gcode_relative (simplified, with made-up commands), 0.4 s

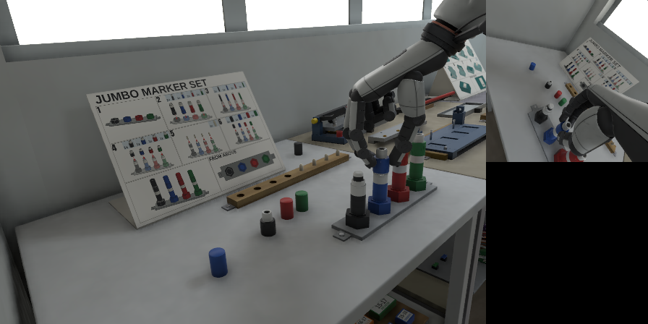R 471 108 966, -1 0 -100, 73 68 -1, 17, tips 21 47 176, 34 86 177, 9 85 178, -14 61 79, -31 60 72. Base. Camera 60 553 1167, 87 -37 -32, -42 -90 -10

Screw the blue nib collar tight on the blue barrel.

G91 G1 X-0.6 Y0.7 Z-1.1 A-0.1 B0.2 C-19.9 S1.6
